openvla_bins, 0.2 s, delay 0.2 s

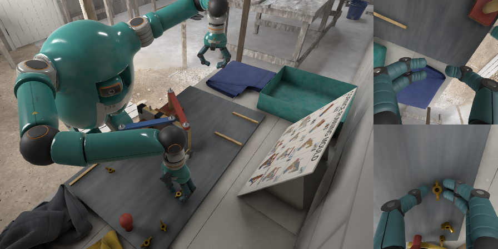R -28 215 741, 4 75 66, 84 33 -43, 26, tips 0 -22 145, 12 21 147, -12 21 147. L 112 -244 981, 1 75 67, -96 -18 21, 28, tips 0 24 129, 12 -22 131, -12 -22 131. Base. Camera 686, -2 -74 -67

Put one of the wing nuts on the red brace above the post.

128 128 128 128 128 128 28 128 130 128 128 126 128 128 126 128 128 128 128 128 128 128 58 128 128 128 128 128 128 128 128 128 128 128 128
